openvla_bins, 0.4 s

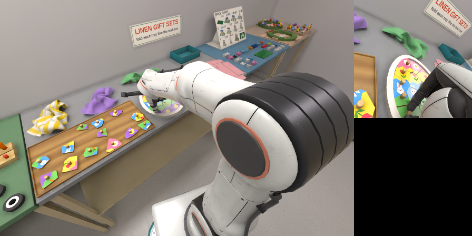R -114 -57 787, 0 63 78, -7 -78 62, 0, tips 21 51 176, 23 81 178, 9 64 89, -15 61 80, -31 60 72. Base. Camera 583, 0 -68 -74

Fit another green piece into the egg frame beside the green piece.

128 128 128 128 128 128 10 128 125 128 127 132 128 128 128 128 128 128 128 128 128 128 128 128 128
